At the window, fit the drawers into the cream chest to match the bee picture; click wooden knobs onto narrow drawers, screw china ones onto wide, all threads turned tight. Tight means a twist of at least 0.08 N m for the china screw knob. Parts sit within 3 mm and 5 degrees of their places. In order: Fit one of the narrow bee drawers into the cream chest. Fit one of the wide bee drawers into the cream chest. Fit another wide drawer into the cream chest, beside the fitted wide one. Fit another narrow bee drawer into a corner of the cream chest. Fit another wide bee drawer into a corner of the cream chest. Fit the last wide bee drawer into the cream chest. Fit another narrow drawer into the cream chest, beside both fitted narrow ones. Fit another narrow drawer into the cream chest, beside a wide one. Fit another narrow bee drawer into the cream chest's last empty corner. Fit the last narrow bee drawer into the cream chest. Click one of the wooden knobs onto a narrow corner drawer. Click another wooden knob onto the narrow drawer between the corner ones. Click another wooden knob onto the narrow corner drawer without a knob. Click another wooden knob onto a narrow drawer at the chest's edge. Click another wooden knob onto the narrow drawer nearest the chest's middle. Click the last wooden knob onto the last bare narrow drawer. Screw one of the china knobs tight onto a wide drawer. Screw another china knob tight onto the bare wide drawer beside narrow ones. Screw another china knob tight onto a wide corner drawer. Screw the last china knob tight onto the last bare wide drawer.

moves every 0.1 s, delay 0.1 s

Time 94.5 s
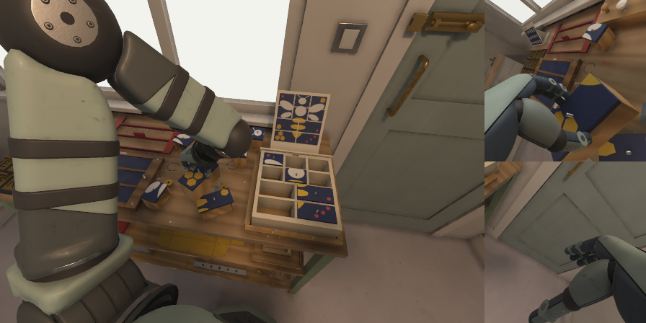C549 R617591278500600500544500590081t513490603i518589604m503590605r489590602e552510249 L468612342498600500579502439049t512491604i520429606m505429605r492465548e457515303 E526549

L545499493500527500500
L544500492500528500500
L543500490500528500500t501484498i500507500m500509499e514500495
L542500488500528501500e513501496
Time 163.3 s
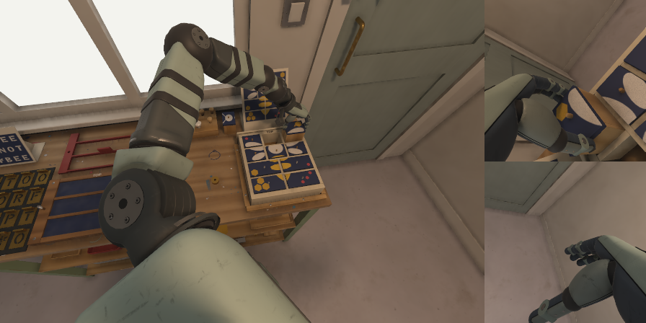C558 R625588233500600500573500569081t513490603i518589604m503590605r489590602e555507229 L546645379501600502401501485064t512498605i520421606m505421605r492464547e470556348 E547558

L500504499t501467496i499517500
L500504499t502468497i499516500m500517498
L500505498t502470497
L500505498i499515500m500516498
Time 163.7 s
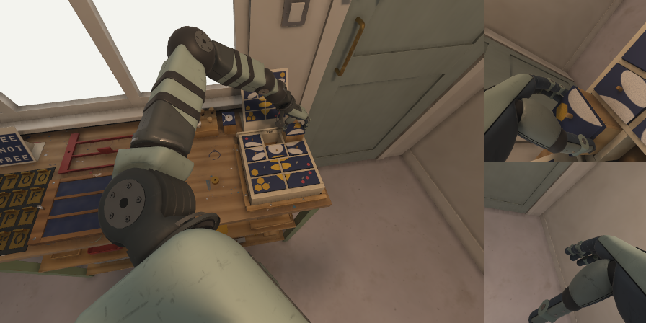C558 R625588233500600500573500569081t513490603i518589604m503590605r489590602e555507229 L546647379501600502401501485064t512498605i520421606m505421605r492464547e471557348 E547558

L499504498t502470497
L499504499t502471497
L499504499
L500505498t502472498i499514501m500515499
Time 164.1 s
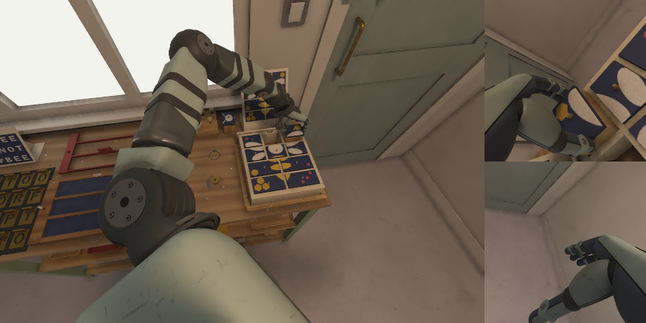C558 R625588233500600500573500569081t513490603i518589604m503590605r489590602e555507229 L546650379501600502401501485065t512499605i519421606m505421605r492464547e472559348 E547558

L500505498t502473498
L500504498i499513501m500514499
L499504499
L499504499
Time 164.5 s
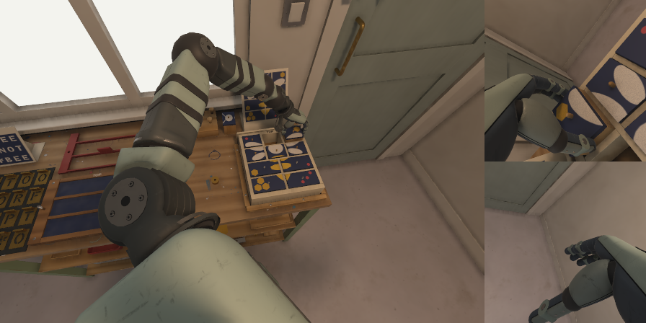C558 R625588233500600500573500569081t513490603i518589604m503590605r489590602e555507229 L546652379501600502401501485065t513499605i519421606m506421605r492464547e472560348 E547558

L499505498
L500505498
L500504499
L500504499
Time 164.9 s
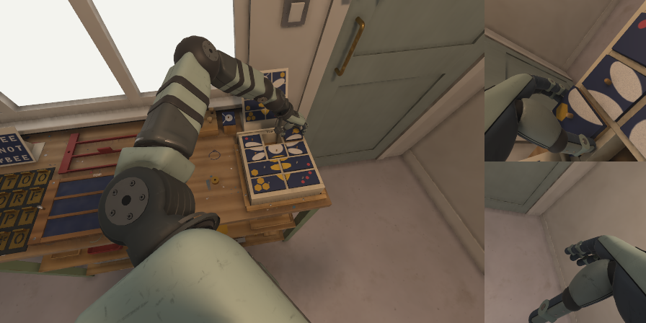C558 R625588233500600500573500569081t513490603i518589604m503590605r489590602e555507229 L546654379501600502401501485065t513499605i519421606m506421605r492464547e473562349 E547558

hold
hold
hold
hold
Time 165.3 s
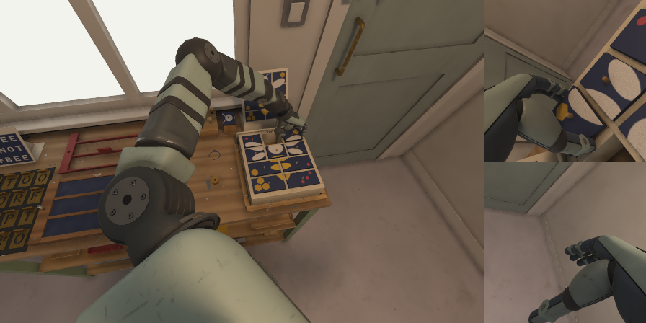C558 R625588233500600500573500569081t513490603i518589604m503590605r489590602e555507229 L546655379501600502401501485065t513499605i519421606m506421605r492464547e473563349 E547558

L499499498t500477499i500512501m500512499
Lt500491501i500504501m500505500
Lt500501500i500499500m500499500
hold
Li500499500m500499500
Lt500501500i500499500m500499500
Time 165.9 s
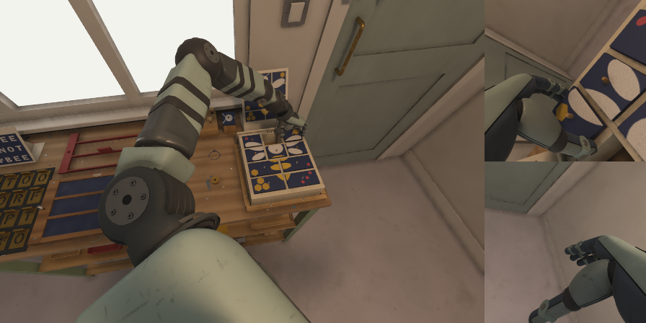C558 R625588233500600500573500569081t513490603i518589604m503590605r489590602e555507229 L546655378501600502401501485069t513501605i519419606m505419605r492464547e473563349 E547558

L500499499t500502500i500498500m500498500
Lt500505500i500497500m500496500r500500501
Li500497500r500501504
Li500499500
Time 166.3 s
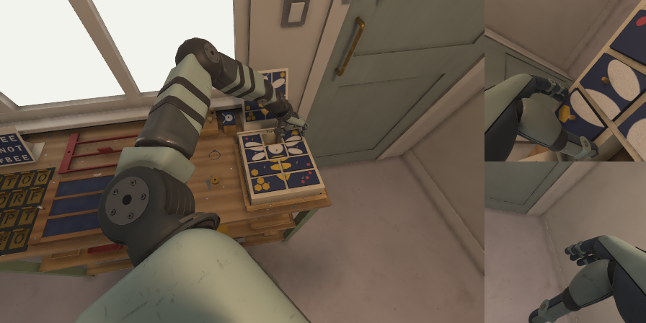C558 R625588233500600500573500569081t513490603i518589604m503590605r489590602e555507230 L546655379501600502401501485076t513505605i520416606m505416606r492464548e473563349 E547558

Lr500501505
L499498499r500501504
L499496499r500501504
L498485499500498500500i500499500
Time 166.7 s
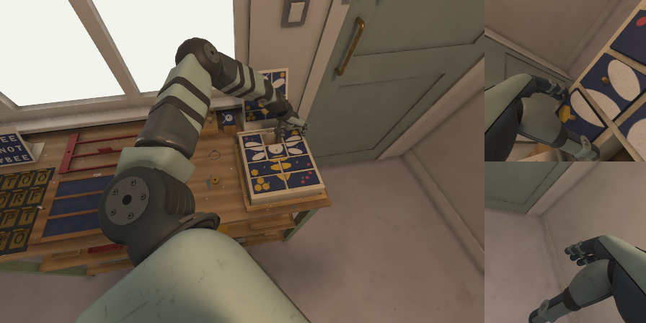C558 R625588233500600500573500569081t513490603i518589604m503590605r489590602e555507229 L546655379501600502401501485078t513506605i520416606m505415605r492466554e473562349 E547558

L495474500500496500500
L481477503500490500500
L464488505500483500500
L456496506500478500500e462497500
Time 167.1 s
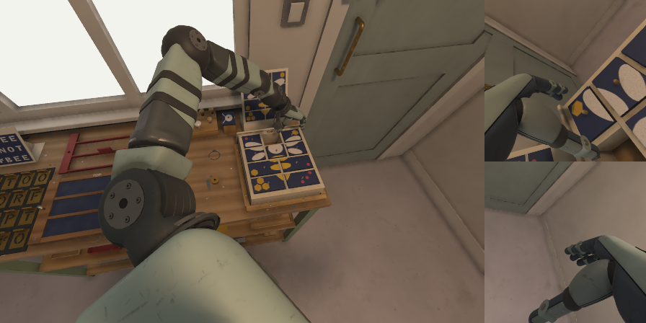C558 R625588233500600500573500569081t513490603i518589604m503590605r489590602e554507230 L541648380501600502403501475078t513506605i520415606m505415605r492466555e468557348 E547558

L455499507500476500500
L458500507499475500500
L459500507499474501500
L461499506500473501500
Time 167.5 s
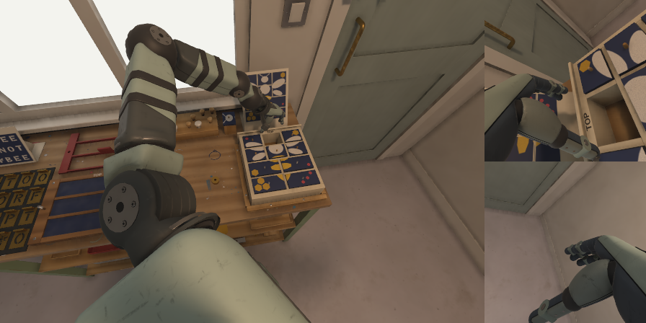C558 R625588233500600500573500569081t513490603i518589604m503590605r489590602e555507229 L521647384500600501420501439078t513506605i520415606m505415605r492466555e450556347 E547558

L461499505500473500500
L461499505500473500500
L460500506500472501500
L461499507500472501500e485505496
